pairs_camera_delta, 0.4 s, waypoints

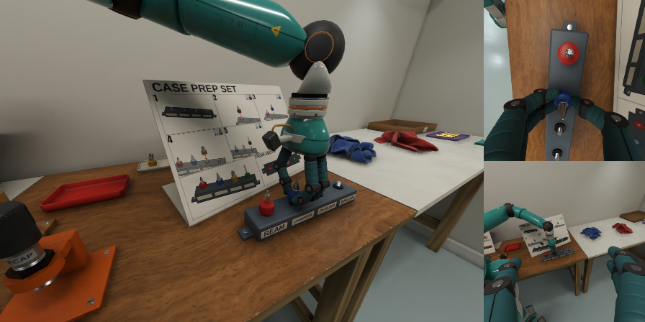R 298 -129 -190, -19 -3 98, 98 -4 19, 126, tips 0 -75 146, 12 74 147, -12 74 147. L 104 63 320, 0 92 38, -48 -34 81, 17, tips 0 18 145, 12 -15 146, -12 -17 146. Head 41 22. Camera 238, 0 -92 -38

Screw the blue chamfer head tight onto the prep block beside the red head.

R: position x=+0 y=+0 z=-1 | L: position x=+1 y=-1 z=+0 rotation rx=+0.0 ry=+47.6 rz=+19.6 grip=-15 thumb thumb_x=+0 thumb_y=-14 thumb_z=-5 index index_x=+0 index_y=+10 index_z=-3 middle middle_x=+0 middle_y=+12 middle_z=-4
